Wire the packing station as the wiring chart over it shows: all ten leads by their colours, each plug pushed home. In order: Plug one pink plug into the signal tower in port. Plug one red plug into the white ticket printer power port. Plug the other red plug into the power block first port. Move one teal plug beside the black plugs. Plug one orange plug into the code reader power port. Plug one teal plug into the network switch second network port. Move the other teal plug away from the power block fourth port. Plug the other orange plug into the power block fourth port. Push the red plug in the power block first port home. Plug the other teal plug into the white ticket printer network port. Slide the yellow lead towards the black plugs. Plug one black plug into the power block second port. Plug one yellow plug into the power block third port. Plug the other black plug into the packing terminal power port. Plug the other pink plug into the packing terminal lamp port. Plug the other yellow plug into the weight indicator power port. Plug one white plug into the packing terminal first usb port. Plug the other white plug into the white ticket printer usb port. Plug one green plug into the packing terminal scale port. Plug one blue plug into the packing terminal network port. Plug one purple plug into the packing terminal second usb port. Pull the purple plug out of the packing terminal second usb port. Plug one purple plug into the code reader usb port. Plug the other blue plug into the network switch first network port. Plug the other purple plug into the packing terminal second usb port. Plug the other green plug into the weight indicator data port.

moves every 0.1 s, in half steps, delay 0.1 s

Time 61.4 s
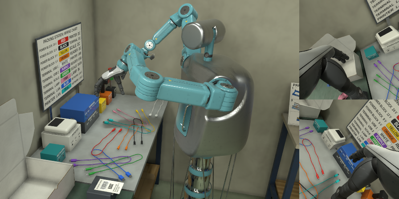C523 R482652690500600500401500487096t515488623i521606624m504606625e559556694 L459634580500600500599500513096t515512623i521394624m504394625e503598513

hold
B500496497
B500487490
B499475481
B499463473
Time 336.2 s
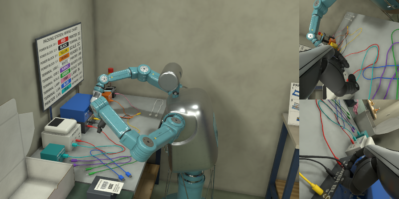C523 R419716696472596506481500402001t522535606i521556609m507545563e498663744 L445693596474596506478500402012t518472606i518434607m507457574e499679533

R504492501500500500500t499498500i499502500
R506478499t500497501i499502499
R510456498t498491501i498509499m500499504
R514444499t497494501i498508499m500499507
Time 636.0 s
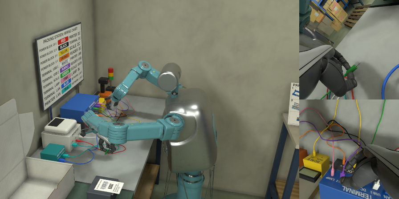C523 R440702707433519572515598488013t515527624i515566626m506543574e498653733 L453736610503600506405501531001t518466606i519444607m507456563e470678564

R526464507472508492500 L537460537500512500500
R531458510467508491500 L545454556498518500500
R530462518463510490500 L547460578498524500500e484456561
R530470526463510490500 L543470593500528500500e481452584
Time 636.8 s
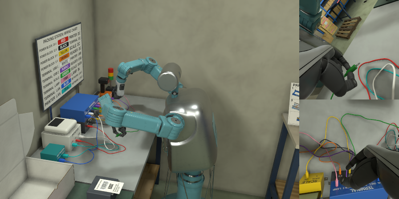C523 R453691715447560560523578442013t515527624i515566626m506543574e509652755 L467724638503600504418500558001t518466606i519444607m507456563e465667588

R529492551463510490500 L493522610500532502500e507506629
R527492551463510490500 L488532605500530502500
R527492551463510490500 L485544593500526502500e513552608
R528492553463510490500 L485554575500522502500e512570583
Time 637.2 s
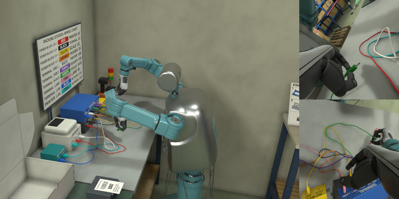C523 R459690725456578544523557421013t515527624i515566626m506543574e519658769 L466729661504600502434501575001t518466606i519444607m507456563e466668615

R528494553463510490500 L488552550500516502500e509568553
R527494551463510490500 L489544527500508502500e506554527
R527494551465510489500 L492534510e501540512
R527494551465510489500 L497528503502502502500e498526500
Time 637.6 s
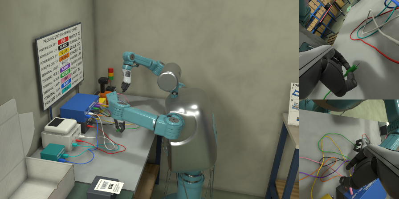C523 R466689735464590523520532407013t515527624i515566626m506543574e529665779 L464739673504600501443501582001t518466606i519444607m507456563e468681629

R524496544469508490500 L500518500
R520496537474506493500 L500510500
R517498529478506494500 L498506498
R514498526482506494500
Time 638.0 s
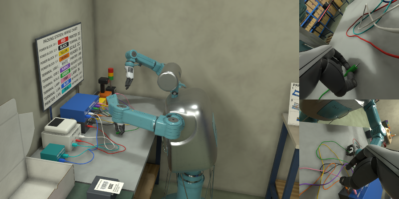C523 R471688744471596504515508402013t515527624i515566626m506543574e537671784 L464743673503600502444500583001t518466606i519444607m507456563e468685629

R508498517
R503500505498500498500
hold
hold
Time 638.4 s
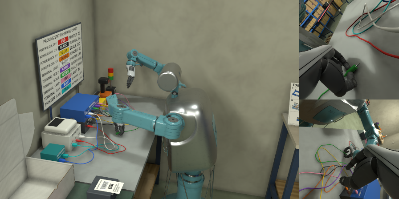C523 R473688747474596496513500401013t515527624i515566626m506543574e539673786 L464743673503600502444500583001t518466606i519444607m507456563e468685629

hold
Rt500496501i499506501
Rt500484502i499519502
Rt500471501i500529500
Rt500468498i501530497
Rt500476496i501521496
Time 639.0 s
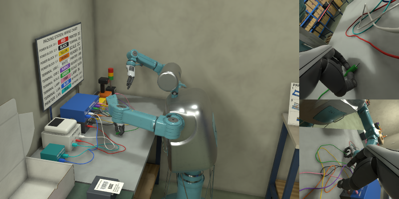C523 R473688747474596497513500401037t515512626i514584627m506543574e539673786 L463743673503600502444500583001t518466606i519444607m507456563e468685629

Rt500487497
hold
hold
Ri500501500
hold
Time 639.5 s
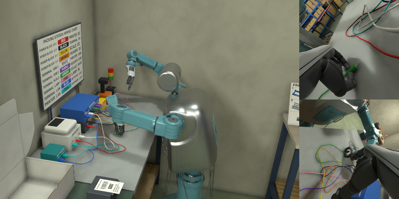C523 R473688747474596497513500401072t515488623i515606624m506543574e539673786 L463743673503600502444500583001t518466606i519444607m507456563e468685629

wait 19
Rt500509502i500491502 Lt500496498i501505497
Rt500515502i500485502 Lt500499500i500501500
Rt500515499i500484497 Lt500501500i500499500
Rt500511495i500488493 Lt500502500i500499500
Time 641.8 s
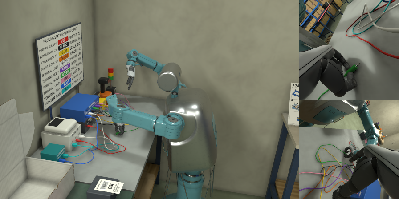C523 R473688747474596497513500401051t515501625i515591625m506543574e539673786 L464743673503600502444500583002t518466607i518443608m507456563e468685629

Rt500509489i500489485 Lt500502500i500498500
Rt501511484i501489486 Lt500503500i500498500
Rt501510487i501490490 Lt500506500i499491499m500501503
Rt501512492i501490496 Lt500505501i499492500m500501506
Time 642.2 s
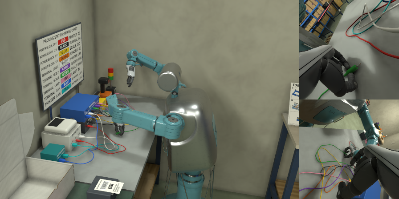C523 R473688747474596497513500401032t516513611i516577610m506543574e539673786 L464743673503600502444500583006t517469607i518441608m507456563e468685629

Rt501510497i501494499 Lt500503500m500502507
Rt501505499i501495500 Lm499500506
Rt500501500i500496500 Lm499499505
Ri500497500 Lm500499504
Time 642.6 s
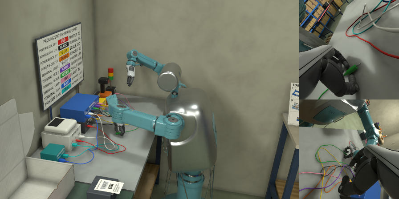C523 R473688747474596497513500401018t517523606i517569608m506543574e539673786 L464743673503600502444500583013t518473607i518434608m506457571e468685629

Rt500501500
Rt500504500
Rt500502499i500497499 Lm500500501
Ri500499500
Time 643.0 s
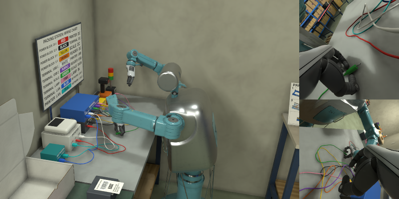C523 R473688747474596497513500401015t517525607i517567608m506543574e539673786 L464743673503600502444500583013t518473607i518434608m507457574e468685629

R499502496t500501499i500498499
R496510482500498500500t501507498i501494498m500500498
R494520462500494498500t501502501i500501501m500500501 L500498500
R491534439500490498500t500500501e480502494 L500490500
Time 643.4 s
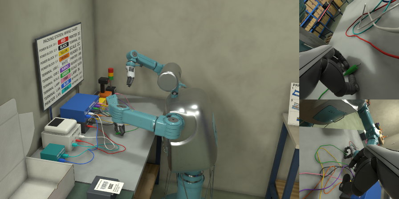C523 R473689745474596496514500401009t517529605i518563606m506543573e539673785 L464743673503600502444500583013t518473607i518434608m506457574e468685629

R487546419500486498500i499504501e469500488 L500482500
R486552407502484498500e460502484 L500472500
R485556401501484496500e450506478 L502460498500498500500e501470496
R485556401499484496500e445508473 L506442489500494500500e499452486
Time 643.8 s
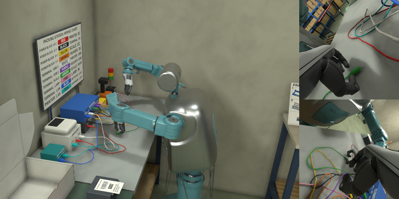C523 R470699727477597495524501403012t517528606i517567608m506543575e533674783 L464739673503600502444500583013t518473607i518434608m506457574e468683629

R485556401500484498500e442510469 L509424478500490500500e498438472
R485556401500484498500e437512462 L514416462500482500500e496426454
R485554401500484498500e435512457 L518416451500476498500e503412440
R485554401502484498500e434514449 L520422440500474498500e505418427
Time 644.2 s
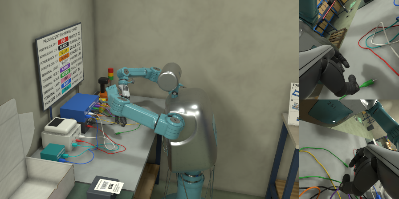C523 R467711706480598492536500407012t517527606i517567608m506543575e520675776 L466723667502600503436499577013t518473607i518434608m506457574e468671623

R485554401502484498500e434516443 L520432430502472498500e504440415
R485556401499484496500e435518436 L515450419502470498500
R484560407500486498500 L509464408500470498500
R486562417502486498500 L505474401500470498500
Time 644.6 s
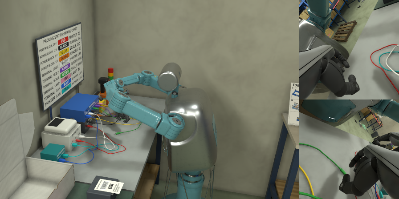C523 R464723685484598491546500411012t517527606i517567608m506543575e505678764 L470710652502600504421499562013t518473607i518434608m506457574e468657605

R492560434502488500500 L504478397502470498500
R495550458500492500500 L504482395502468498500
R497536478 L504482397500468498500e532498391
R498518492 L504482397500470498500e541500395
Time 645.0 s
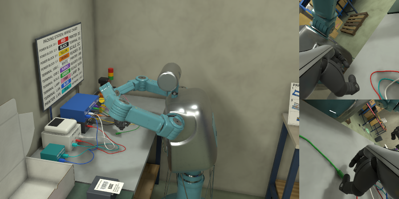C523 R462734673485598491553500415012t517527606i517567608m506543575e497685752 L471705630501600506409499543013t518473607i518434608m506457574e471655580

L502480397500470498500
L502482395500470498500
L502482397500470498500
L504482403500472500500
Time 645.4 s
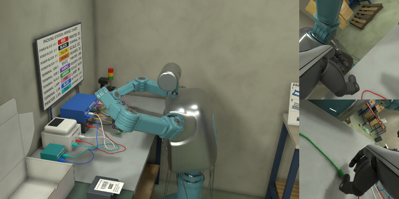C523 R462736672485598490553500415012t517527606i517567608m506543575e496686752 L471701609501600507402500521013t518473607i518434608m506457574e481657557

L502484416498476500500e551514440
L503490438498482498500e543496462
L502494463498488498500e531486481
L501496484
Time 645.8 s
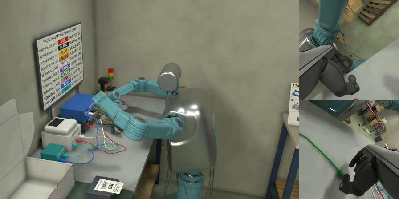C523 R462736672485598490553500415012t517527606i517567608m506543575e496686752 L472698592500600507400500505013t518473607i518434608m506457574e493659543

hold
hold
L500500500
R500506500500502500500
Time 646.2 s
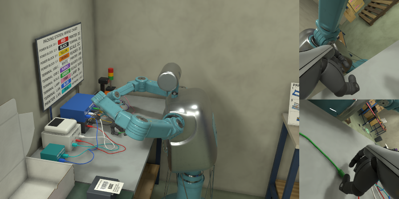C523 R462736672485598490553500415012t517527606i517567608m506543575e496686752 L472698592500600507400500504013t518473607i518434608m506457574e493659543

R500522498500512500500
R502534498500518500500e504504507
R502532500500514500500
R500522500
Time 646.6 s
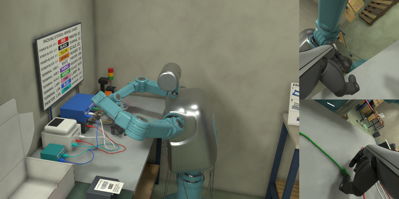C523 R462741672484598492545500411012t517527606i517567608m506543575e497687753 L472698591500600506400500504013t518473607i518434608m506457574e493659543

R500514500
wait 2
Rt500501500i500499500
Rt501505500i501495500
hold
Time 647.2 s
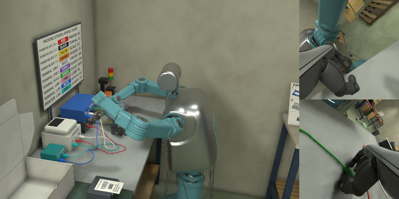C523 R462743672484598492544500410012t517528606i517566608m506543575e497688753 L472698591500600506400500504013t518473607i518434608m506457574e493659543

Rt500504500i500495500
Ri500495500
Ri501495500
Rt500502500i501495500
